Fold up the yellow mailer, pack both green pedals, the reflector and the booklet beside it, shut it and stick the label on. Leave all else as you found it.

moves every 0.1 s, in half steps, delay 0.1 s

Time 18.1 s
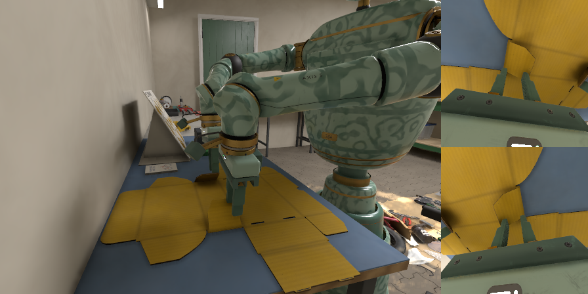C515 R495555403503599487476514596016e506476477 L507554352496599513477487596017e580489333

R585494555504500500500 L602490492499500498500
R580508569507500501500 L604506476496500495495
R572514579510500502500 L602512464491500495500
R567516583512500501500 L600514458489500496500e577486453
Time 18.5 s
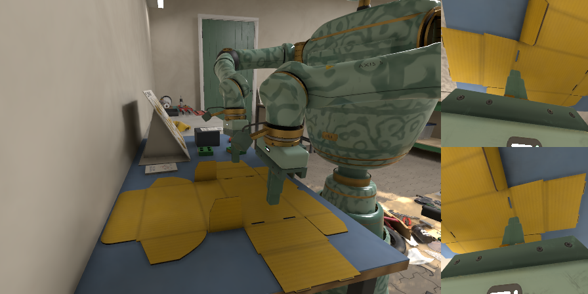C515 R512555416502600491476510597000e504472487 L528555348497600509477491597000e597488319

R566516586513500500500 L602516455491500495500
R564520585512500501500 L598518455491500495500
R553536572510500502500 L583534461491500495500
R542550558509500500500 L565550470494500496500
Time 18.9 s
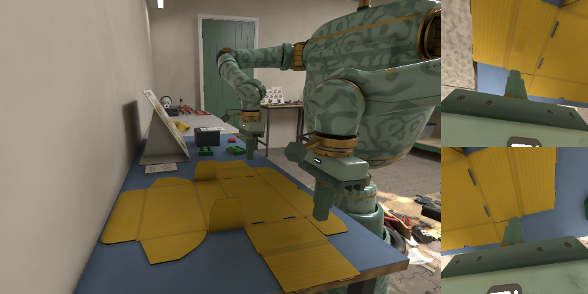C515 R525560433500600498476502597000e504472494 L547559339499600502476498597000e613486312

R524538533 L536538483497500497500
R510514511
hold
hold
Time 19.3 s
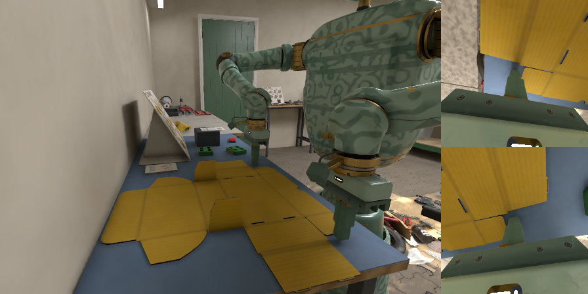C515 R528565437500600500476500597000e504475495 L552564337500600500476500597000e616488312

R504510494 L500510500
R506518489 L501518502
R507512486 L499514512
R507504486 L496502520
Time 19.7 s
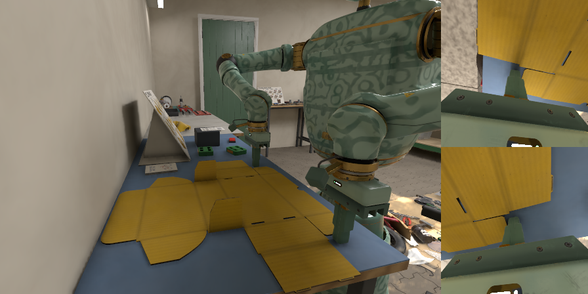C515 R529567436500600501476499597000e504476494 L552567337500600500476500597000e616489312

R503504488 L497498517
R501504493 L497494508
R501504493498500501500 L498484505508500503500
L497474508518500505500
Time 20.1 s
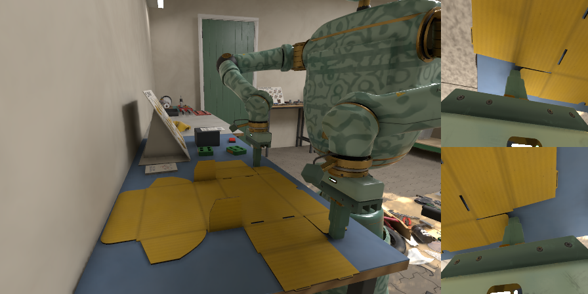C515 R529567435500600501476499597000e504476492 L551565339499600501476499597000e615489312

L498466514528500507500
R501504493 L497462521535502508500
L494462529537502509500
L491464537537500509500
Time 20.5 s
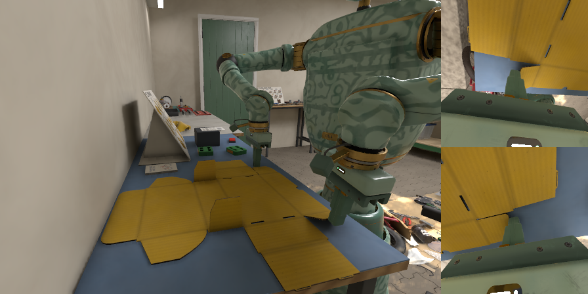C515 R529567435500600502476498597000e504476491 L550558343494597523478477595000e621487310

L489472547532500507500
L487484552522500505523
L490500549502500499500
L489512538480500496540
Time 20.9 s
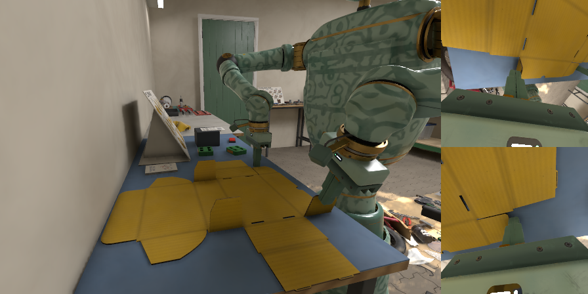C515 R529567435500600501476499597000e504476491 L548554352491593535478464591023e620487311

L491518533471500494500
L492526530470500492500
L494534529478500495500
L494540529486500498500
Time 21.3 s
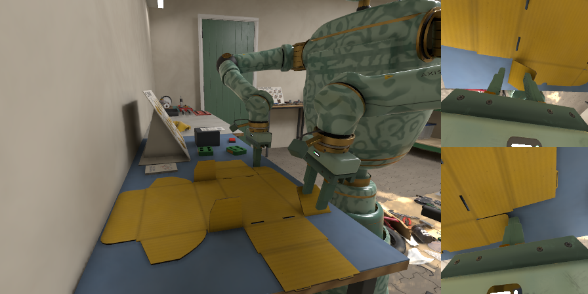C515 R529567435500600501476499597000e504476491 L546559359496599516477483596040e609489314

L497540521
L497534512
L500520504500500500500
hold
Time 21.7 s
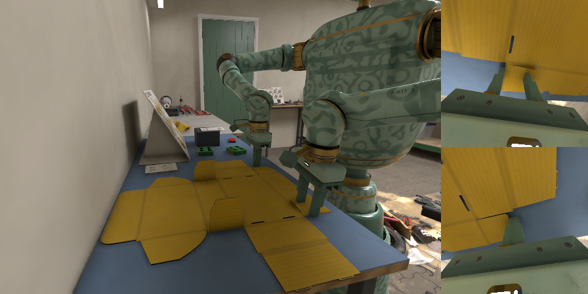C515 R529567434500600501476499597000e504476491 L545565362496599513477486596040e606493316

hold
R498504492 L502508499
R498504490
R497500488 L502510499
R497496488
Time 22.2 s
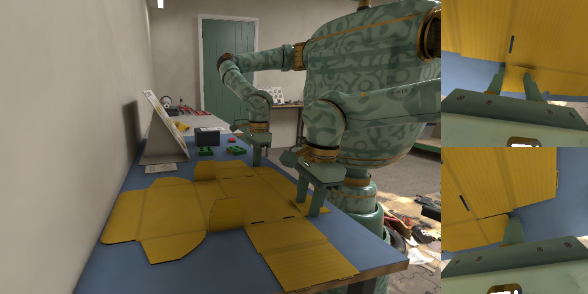C515 R529567434500600502476499597000e505476491 L545565362496599513476486596040e606493316

R499486487490498498500
R502474486480498496500
R504464480471500494500
R504460476465500492500
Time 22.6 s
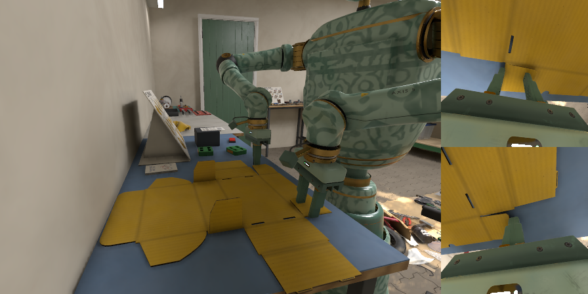C515 R529564433502600494475507597000e504476494 L545565362496599513477486596040e606492316

R505460469462500489500
R508464461460500490500
R512474450468500493500
R512486446480500494523
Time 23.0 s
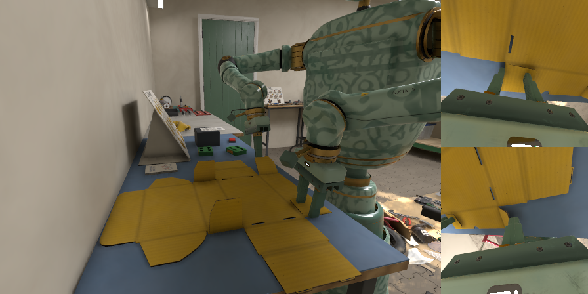C515 R530556428508595468477533592000e506477508 L545565362496599513477486596040e606492316

R511502448500500500500
R509512458520500504537e491486409
R509516467530500508500
R508524470530500508500
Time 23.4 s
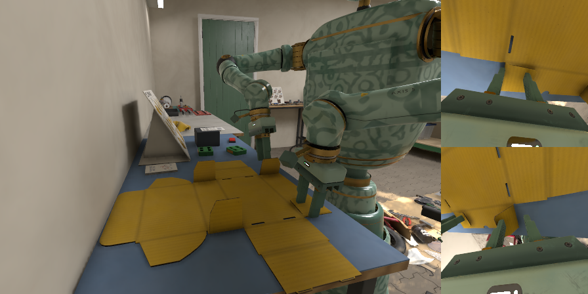C515 R533557417507597476476525594040e504476492 L545565362496599513477486596040e606492316

R507534468520500506500
R507538468512500503500
R505534478
R503526488
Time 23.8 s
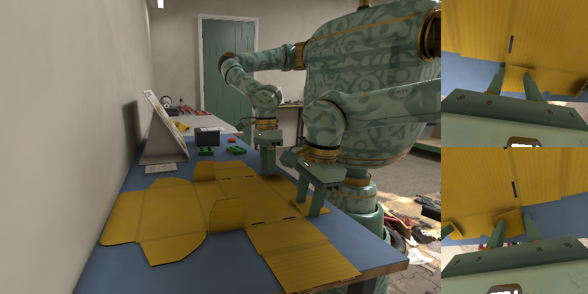C515 R534564411504599487476513596040e507478478 L545565362496599513477486596040e606492316

R500514496
hold
R500502500
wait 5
R500496500 L502502504502504499500
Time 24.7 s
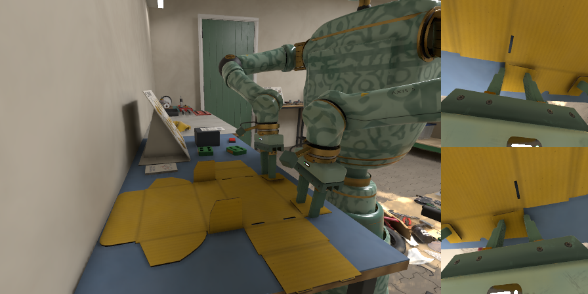C515 R534566411504599487476514596040e507480478 L545565362496599513477486596040e606492316

R500464500 L502468504502518499500
R497430497503500501500 L503426501500532500500
R473434490512500503500 L504404494500538500500
R452462478520500506512 L505414491500538500503
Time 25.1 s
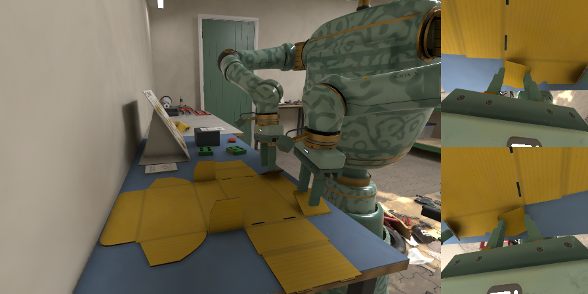C515 R532556410503599490476510596040e506472476 L546553362498599514495486599040e606486315

R443494458520500504500 L503448492498538501500
R448518445514500502536 L504478494496538502506
R457532436508500503500 L505492496496538502500
R465536430503500503526 L505494497496538502506
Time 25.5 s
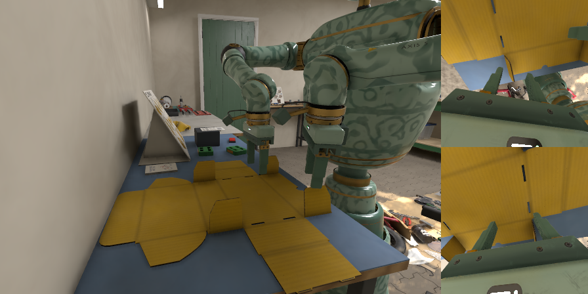C515 R521558399501600502476499597077e511474464 L547546360501599512522488597049e606483314

R470536426 L505496497496538502500
R473536431 L505498497496536502507
R484534457 L505498497495536503500
R495528485 L505498497495538504507
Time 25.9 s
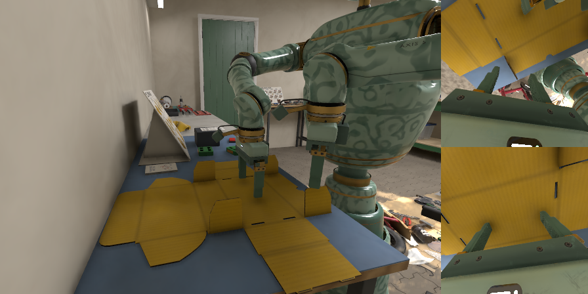C515 R516565386500600503476497597104e517481453 L547546360502600509545491589062e606483314

R499522498 L505498497497538503500
R498520501 L505498497496536502506
R499520503 L505500496496536502500
R499520503 L504500494495536503507
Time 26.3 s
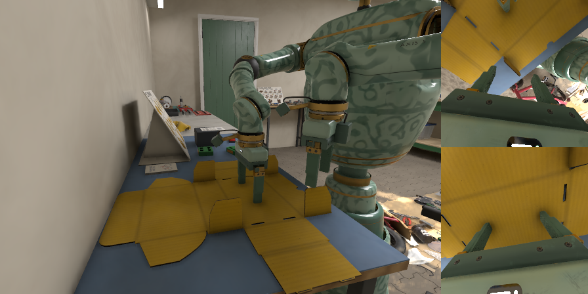C515 R516567385500600500476500597103e519484452 L549545359502600505570495571075e606483314

L504500494495536504500
L505500496497538503506
L505500496496538502500
L504500494496534502500
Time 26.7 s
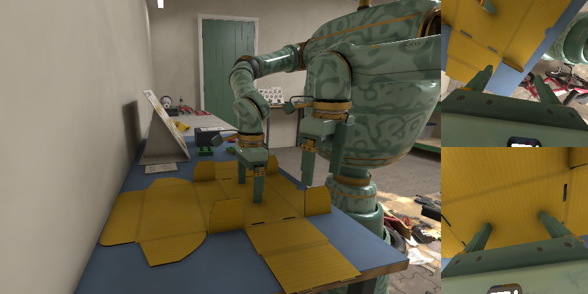C515 R516567385500600500476500597103e519484452 L550545358500600501587499549088e607484314

L500500496498520501500
L499500498500508500500
hold
hold
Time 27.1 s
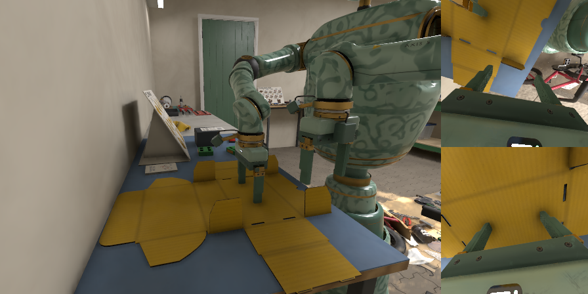C515 R516567385500600500476500597103e519484452 L551545358500600501591500540088e607484314

hold
hold
L497502497
L496502495
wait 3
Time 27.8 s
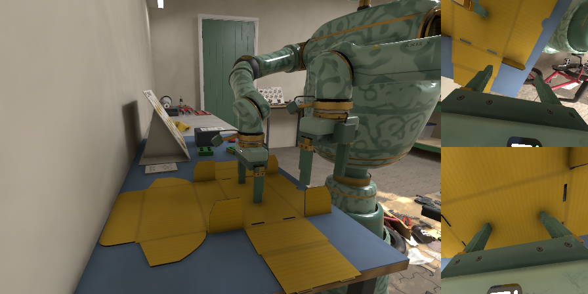C515 R516567385500600500476500597103e519484452 L550545358500600501591500541088e607484314

L498528501501510497500
L496556502502520495500
L496566502503524492500
L498562501502522495496
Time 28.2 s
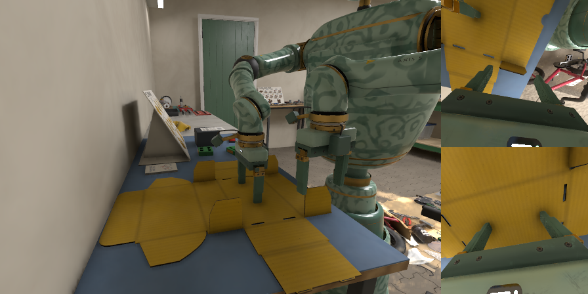C515 R516567385500600500476500597103e519484452 L550554358504600501595496530088e606490316

L498554501501512497500
L499542498
L497524499
hold
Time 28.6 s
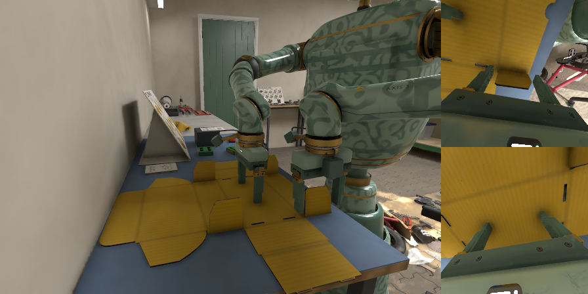C515 R516567385500600500476500597103e519484452 L550563358505600502597494524084e606495317

hold
L499500498500500500478
hold
hold
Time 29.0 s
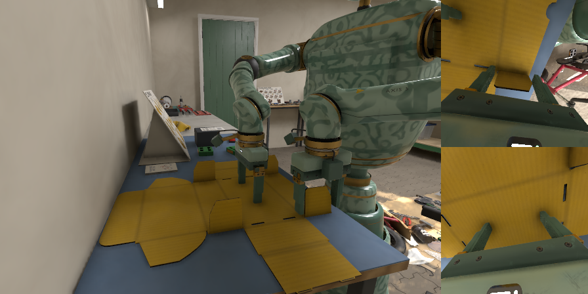C515 R516567385500600500476500597103e519484452 L550563359505600502597495524066e606495318

hold
L499500498501500497500
L497498497505500487496
L494492496507500472500
L494492496506500466500
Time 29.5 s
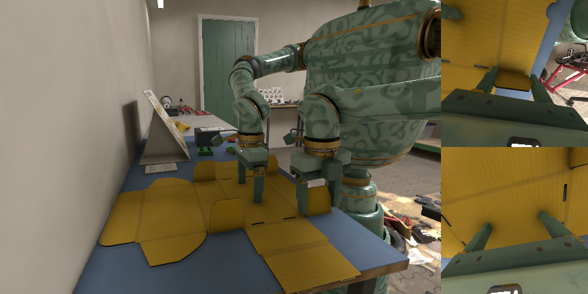C515 R516567385500600500476500597103e519484452 L550562358512599504596487524066e601493319

L492492497507500468500
L489492496509500467500
L487494495508500465500
L484496494508500465500
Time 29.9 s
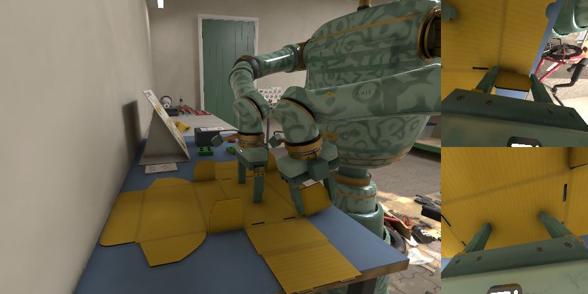C515 R516567385500600500476500597103e519484452 L549560358533594509591465523066e593492323

L481500493508498470512
L484502494505498482500
hold
hold
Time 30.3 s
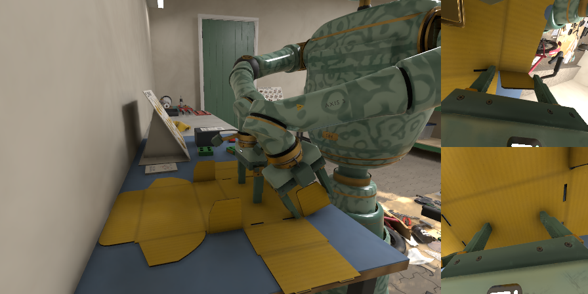C515 R516567385500600500476500597103e519484452 L547559357553584514581445520078e583491330

L490502498497500503500
L476488496494500516500
L458470491492500530500
L448464487492500539500
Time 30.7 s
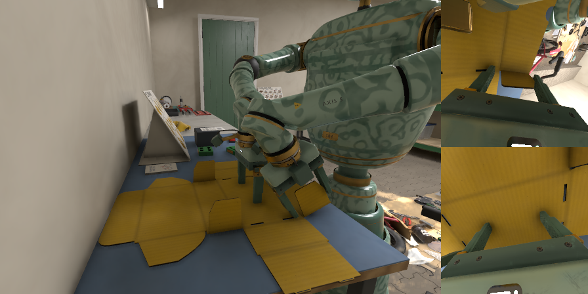C515 R516567385500600500476500597103e519484452 L544557357547587512585452522078e584489328

R499502498500500500500 L512512503503500488500
hold
L513516505503500488500
hold
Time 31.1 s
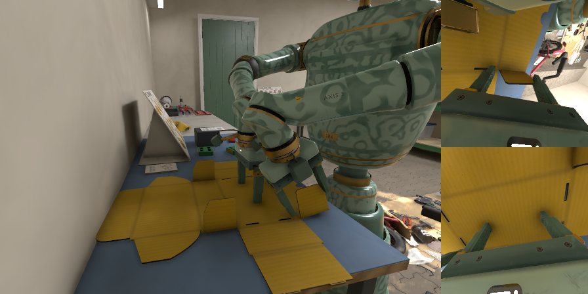C515 R515567385500600500476500597104e519484452 L544558357549586512584449521079e583489329

hold
L500502500
R500504500 L500502500499500503503
R500512500 L502500499498502510500
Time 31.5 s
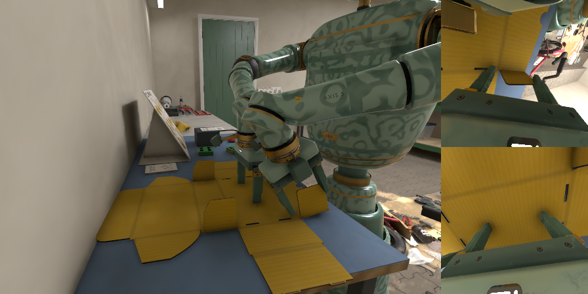C515 R515567385500600500476500597104e519484452 L544558357548587512584450521079e584489329

R500516500 L504498498497506517500
R500518500 L505496496496506520500
L505504496494506520500
L510522498495504527500
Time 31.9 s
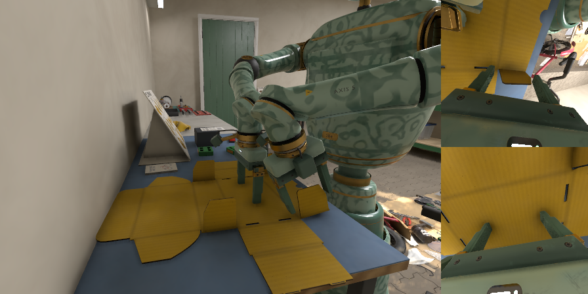C515 R515567385500600500476500597104e519484451 L545557357538592508590461520081e590489325

L513532500496500529500
L507522501497500517500
L500508500
L497502499500500500500
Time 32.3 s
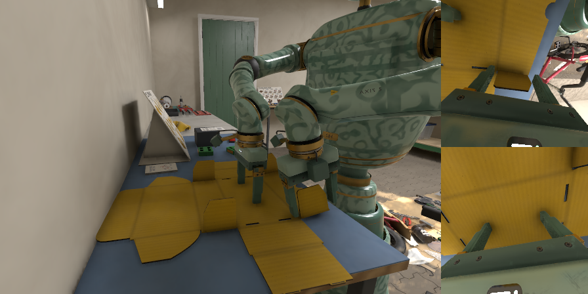C515 R515567385500600500476500597104e519484451 L547562357523597504595476520081e596493321

L499500498500500500481
hold
hold
hold
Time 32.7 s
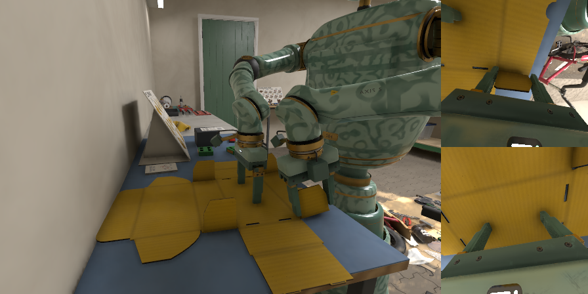C515 R515567385500600500476500597104e519484451 L547562357523597504595477520066e596493321

L497500499502500495500
L495496498505500482495
L493494499507500472500
L492494497505500469500
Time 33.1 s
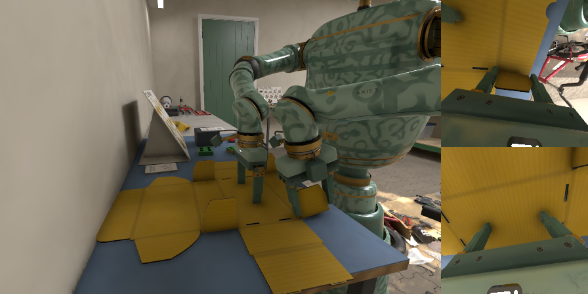C515 R515567385500600500476500597104e519484451 L547561357531595506593468519066e591491324

L492494497505500469500
L490494498507500468500
L489494496507500468500
L488496497507500468500
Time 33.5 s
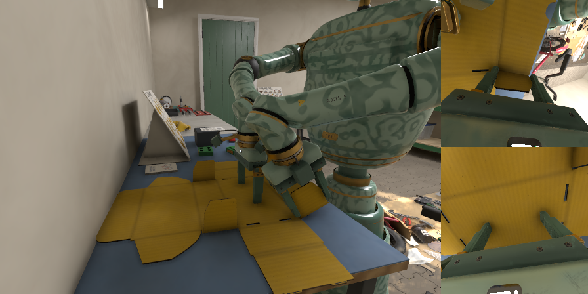C515 R515567385500600500476500597104e519484451 L545559356550586510584449517066e583490330

L489496496504500471500
L492498497501500484500
L495500498500500496500
hold
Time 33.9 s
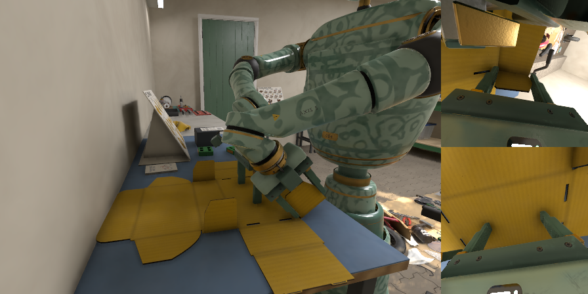C515 R515567385500600500476500597104e519484451 L544558356566574513573433515066e574491340

hold
L497502499500500500510
L497502499500500500507
hold
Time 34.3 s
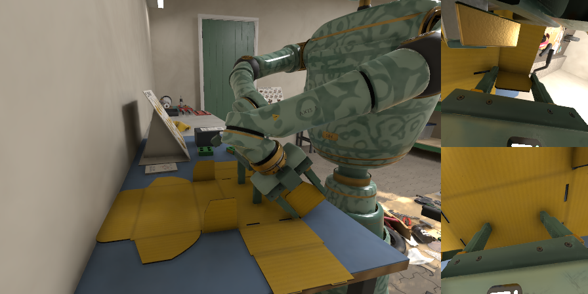C515 R515567385500600500476500597104e519484451 L544558356565574513573433515075e574491340

hold
L490500498500498504506
L475492494496498520500
L458486491493498532508
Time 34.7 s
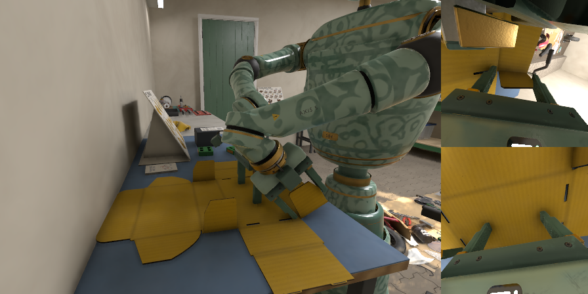C515 R515567385500600500476500597104e519484451 L544558356565575514573434515078e574490340

R501518502 L450482488492500539500
L448482489491500542500
L449488486491500542500
L453486489493500541500
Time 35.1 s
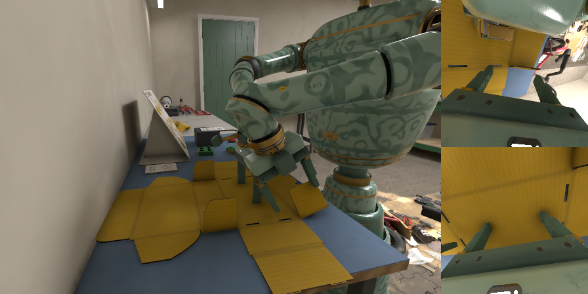C515 R515567385500600500476500597103e519484451 L533554354541591508589459519086e580487332

L458486491493500541500
L461488492493500541500
L461492492492500539500
L465496492492500535500
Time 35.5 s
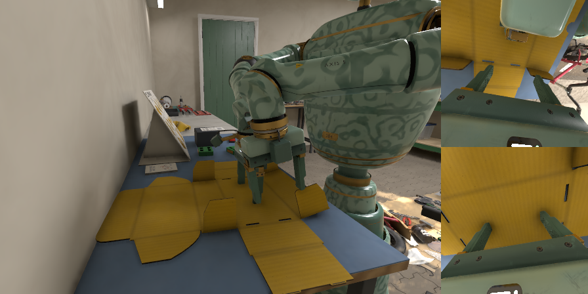C515 R515567385500600500476500597103e519484451 L526551353516599503597484521086e585487328

L480500494497500521500
hold
hold
L498500501
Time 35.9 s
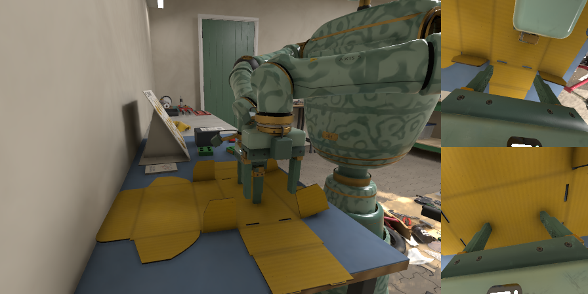C515 R515567385500600500476500597103e519484451 L521550351499600500598501521086e588488325

hold
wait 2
L497492497
L483466492
L463450486499500503500
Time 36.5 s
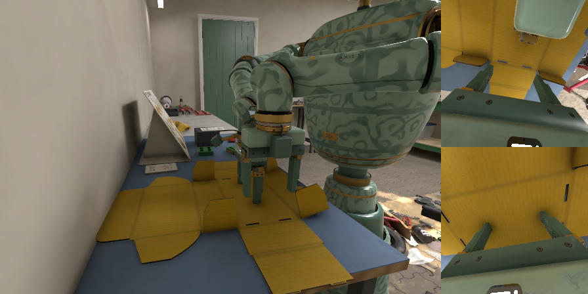C515 R515567385500600500476500597103e519484451 L520547351499600500598501521086e587486325

L432468481497500503500
L409496480498500505503
L399508481498500505500
L412508481499500507500
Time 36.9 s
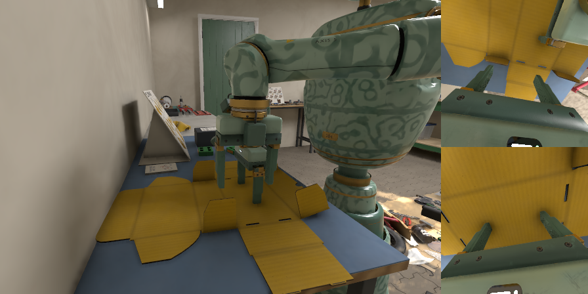C515 R515567385500600500476500597103e519484451 L503544347497600499598503521089e576485335

L448506489
hold
L497502497
hold
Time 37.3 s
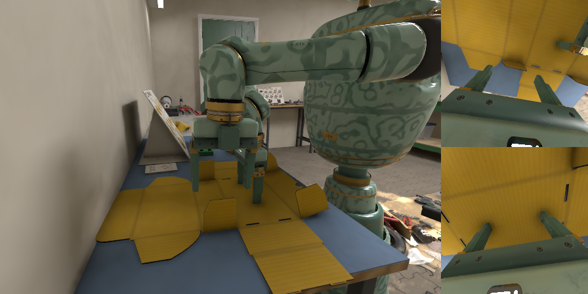C515 R515567385500600500476500597103e519484451 L497544346494600499598506521089e572485341

hold
hold
L539498508498500501507
L581496518499500503514
L602496521500500504500
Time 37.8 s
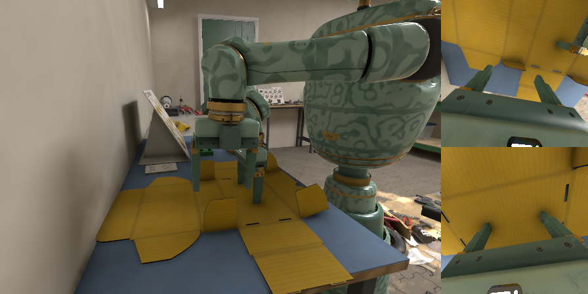C515 R515567385500600500476500597103e519484451 L502544347493600498598507521089e579485332

L602498521502500504521
L599500524501500502500
L599498523501500502500
L599498524
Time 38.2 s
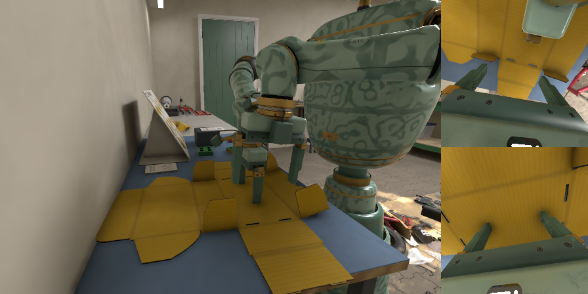C515 R515567385500600500476500597103e519484451 L523543352489599497597511521110e595486320

L597506523
L581530518
L559558512
L532582507
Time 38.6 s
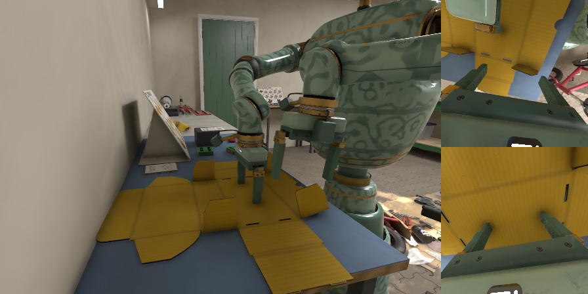C515 R515567385500600500476500597104e519484451 L540545356488599497597512521110e605486315

L511592504
L496574500
L490546498
L489520496499500503500
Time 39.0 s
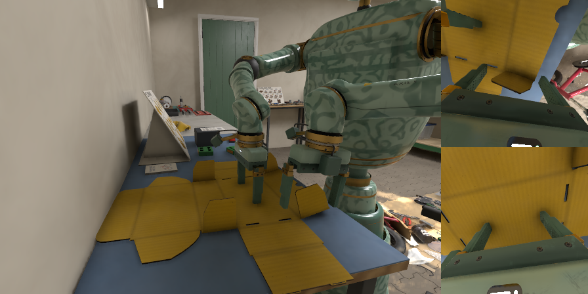C515 R515567385500600500476500597104e519484451 L544563357490599498597511521110e607496317

L488502499498500505500
L488484499498500510500e504490494
L488470497498500514500e508484490
L482464495497500512500
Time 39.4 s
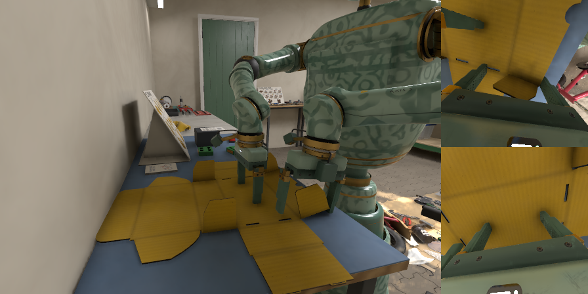C515 R515567385500600500476500597104e519484451 L542562357484599496597516520110e608495316

L477462493499500507500
L467464491499500498500
L459472488502500490500
L450480488504500485500
